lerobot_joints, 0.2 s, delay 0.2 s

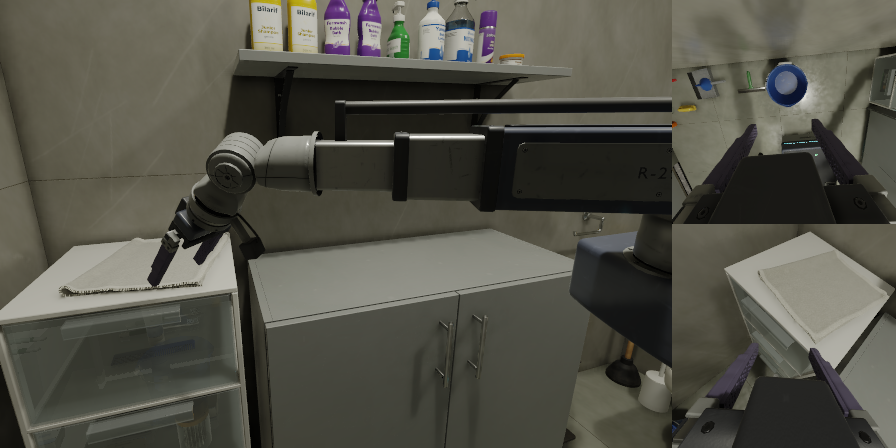R joints 26 71 71 -22 -53 28, 635 -540 960, 41 -53 -74, -75 -66 6, 74. L joints 0 162 180 0 -90 0, 793 169 898, 0 0 -100, 0 -100 0, 80. Torso joints 647. Camera 561 53 1182, -30 -92 -27, -95 31 0
{"right_j1.pos": 26.5, "right_j2.pos": 71.4, "right_j3.pos": 71.4, "right_j4.pos": -21.8, "right_j5.pos": -52.5, "right_j6.pos": 28.0, "right_grip.pos": 93, "left_j1.pos": 0.0, "left_j2.pos": 162.4, "left_j3.pos": 180.0, "left_j4.pos": -0.1, "left_j5.pos": -90.0, "left_j6.pos": 0.0, "left_grip.pos": 100, "t1.pos": 646.6}

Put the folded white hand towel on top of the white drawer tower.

{"right_j1.pos": 18.6, "right_j2.pos": 65.8, "right_j3.pos": 65.8, "right_j4.pos": -26.6, "right_j5.pos": -55.4, "right_j6.pos": 34.0, "right_grip.pos": 93, "left_j1.pos": 0.0, "left_j2.pos": 162.4, "left_j3.pos": 179.9, "left_j4.pos": 0.0, "left_j5.pos": -90.0, "left_j6.pos": 0.0, "left_grip.pos": 100, "t1.pos": 646.7}
